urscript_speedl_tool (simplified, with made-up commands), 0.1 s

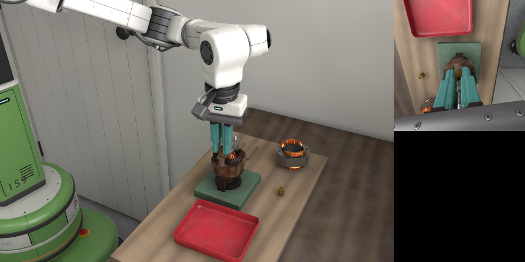R 40 510 729, 0 100 0, -94 0 34, 12. Camera 677, -1 54 84, 100 3 0

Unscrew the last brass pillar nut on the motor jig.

speedl(in_tool([0.001, 0.000, 0.000, 0.00, 0.00, 0.00]), a=5)
rq_move(181)
